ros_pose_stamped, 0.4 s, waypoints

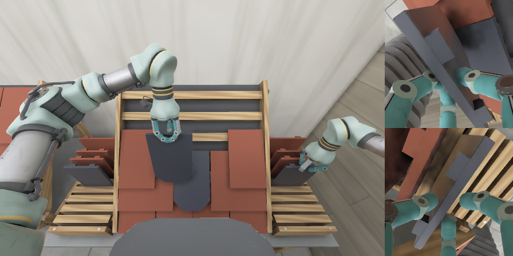R 456 -520 984, 0 0 -100, -100 0 0, 29, tips 0 -23 147, 20 11 146, -20 11 147. L 442 82 1191, -20 -1 -98, 98 0 -20, 4, tips 0 17 145, 4 -4 145, -6 -4 144. Base. Head 0 42. Camera 111 -2 1541, 74 0 -67, 0 -100 0
right_pose: {position: {x: 0.4557, y: -0.5195, z: 0.9842}, orientation: {x: 0.708, y: -0.706, z: 0.000, w: 0.001}}
right_gripper: {position: 0.0291}
right_thumb: {thumb_x: 0.0000, thumb_y: -0.0227, thumb_z: 0.1466}
right_index: {index_x: 0.0196, index_y: 0.0111, index_z: 0.1464}
right_middle: {middle_x: -0.0195, middle_y: 0.0109, middle_z: 0.1466}
left_pose: {position: {x: 0.4418, y: 0.0819, z: 1.1911}, orientation: {x: -0.704, y: -0.703, z: 0.075, w: 0.065}}
left_gripper: {position: 0.0044}
left_thumb: {thumb_x: 0.0000, thumb_y: 0.0174, thumb_z: 0.1455}
left_index: {index_x: 0.0042, index_y: -0.0043, index_z: 0.1454}
left_middle: {middle_x: -0.0057, middle_y: -0.0044, middle_z: 0.1439}
base: {forward: 0.0000, left: 0.0000, turn_left: 0.000}
head: {pan: 0.002, tilt: 0.734}

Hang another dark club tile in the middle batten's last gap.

right_pose: {position: {x: 0.4555, y: -0.5197, z: 0.9643}, orientation: {x: 0.708, y: -0.706, z: 0.000, w: 0.000}}
right_gripper: {position: 0.0300}
right_thumb: {thumb_x: 0.0000, thumb_y: -0.0230, thumb_z: 0.1468}
right_index: {index_x: 0.0202, index_y: 0.0113, index_z: 0.1466}
right_middle: {middle_x: -0.0200, middle_y: 0.0111, middle_z: 0.1468}
left_pose: {position: {x: 0.5016, y: 0.0830, z: 1.1660}, orientation: {x: -0.706, y: -0.705, z: 0.048, w: 0.035}}
left_gripper: {position: 0.0252}
left_thumb: {thumb_x: 0.0000, thumb_y: -0.0092, thumb_z: 0.1293}
left_index: {index_x: -0.0243, index_y: 0.0145, index_z: 0.1169}
left_middle: {middle_x: 0.0217, middle_y: 0.0125, middle_z: 0.1193}
base: {forward: 0.0001, left: 0.0000, turn_left: 0.000}
head: {pan: 0.003, tilt: 0.734}
